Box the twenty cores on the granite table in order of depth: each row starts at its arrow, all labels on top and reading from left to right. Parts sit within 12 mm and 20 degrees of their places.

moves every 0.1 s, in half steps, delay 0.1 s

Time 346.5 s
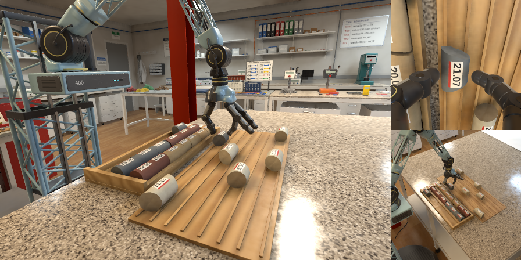C514 R525556459503600499590497456047t500464676i530625656m500534678r470622659e466389481

R500512500
R498504499
hold
hold
Rt500501500m500499500r500503498
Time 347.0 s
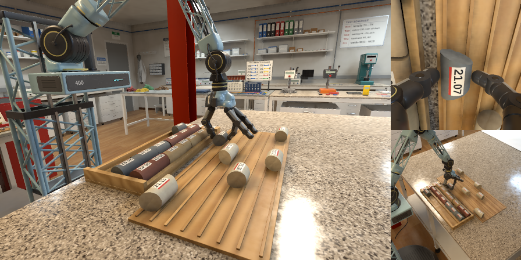C514 R525559459503600499590497456047t500464676i530625656m500534678r470622659e468391481

R500500500t500504500m500495500
Rt500505500
Rt500505500m500499500
Rt500506499i500498502m500488497r500499501
Rt500516495i500494505m500473490r500494505
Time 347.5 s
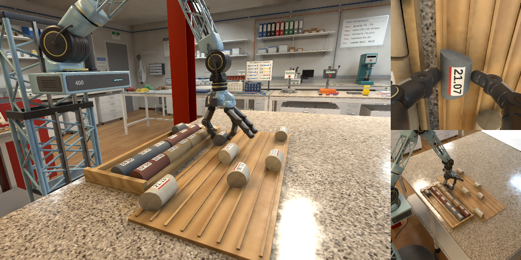C514 R525559459503600499590497456043t500466676i530625656m500532679r470624657e467391481

Rt500525491i500493506m500459483r500493506
R500494500t500526490i500492506m500460483r500492506
R500484500t500527490i500492506m500460483r500492506
R500464500i500492506r500492506
R494444500i500492505r500492505
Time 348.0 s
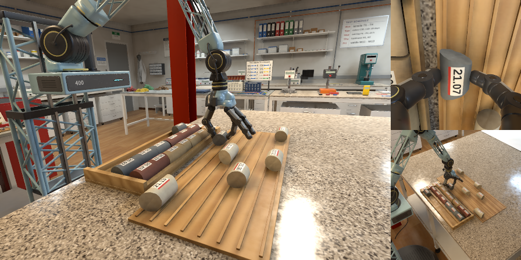C514 R525558459503600499590497456039t500467676i530616664m500529678r470616664e467390481

R471430509i500492505r500492505
R442430522i500492505r500492505
R417448532i500492505r500492505e438438529
R401472536498500499500i500492505r500492505
R394492538i500491504r500492504
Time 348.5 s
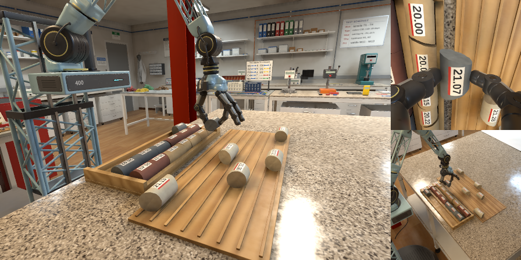C514 R515544463504600499590496456039t500468676i530604671m500529678r470604672e455377485

R391502538
R392506537500500500500
R394506538498500499500i500498501r500497501
R397504538
R402504537500498500500
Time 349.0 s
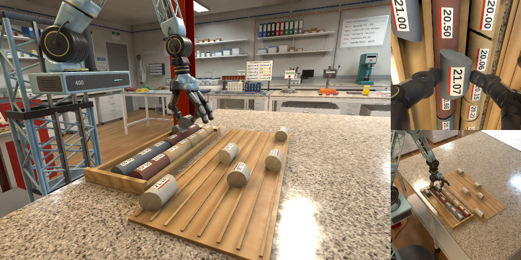C514 R488544472506600497590493456039t500468676i530595676m500529678r470596676e443367488

R424504527
R448504518
R474502509
R489500504
hold
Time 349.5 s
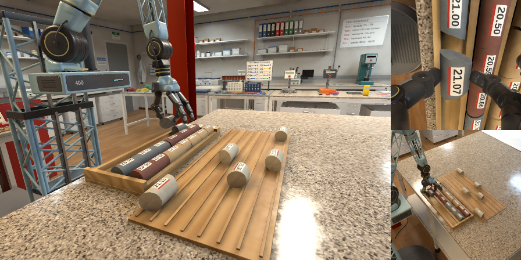C514 R470545478507600497590493457039t500467676i530594676m500529678r470594676e438364488

hold
R502512507500502500500
R502526513
R505540515
R507544516
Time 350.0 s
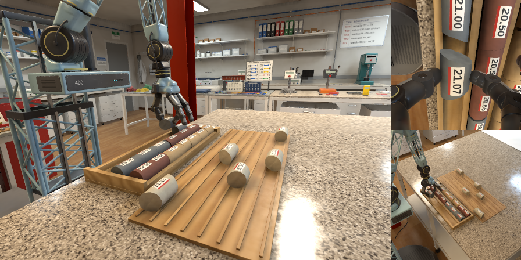C514 R470548480506600497590493456039t500468676i530594676m500529678r470594676e441366488

R505542515
R505534512
R503526508
R503518505
R500510503
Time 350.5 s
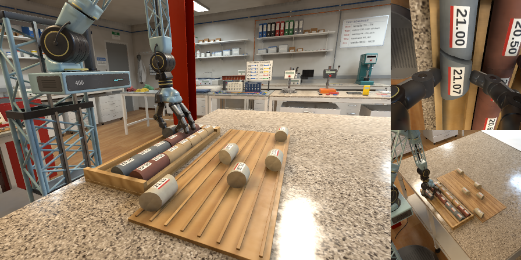C514 R472558483506600497590493456039t500468676i530595676m500529678r470595676e452374488

hold
hold
hold
R500498500500500500500
hold
